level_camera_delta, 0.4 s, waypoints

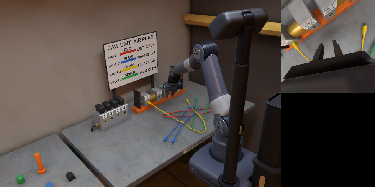R 141 773 1545, -16 92 35, 93 2 38, 32. Base. Camera 868, -3 43 90, 100 7 0

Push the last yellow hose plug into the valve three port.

R633531569493533496500 B500500500
